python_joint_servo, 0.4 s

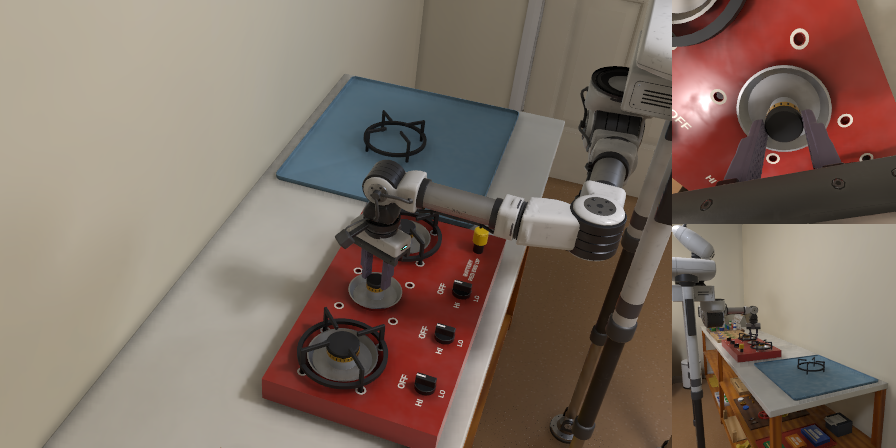R joints -96 92 90 99 88 90 -72, 596 384 107, 0 0 -100, 94 -35 0, 37. Torso joints 636. Base. Camera 280 1518 1164, 26 -74 -62, -93 -36 4
arm.servo_j([-1.681, 1.605, 1.567, 1.720, 1.539, 1.571, -1.257])
arm.gripper.move(0.037)
torso.move(0.636)
base.move(0.000, 0.000, 0.000)

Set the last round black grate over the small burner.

arm.servo_j([-1.682, 1.608, 1.563, 1.721, 1.536, 1.573, -1.258])
arm.gripper.move(0.047)
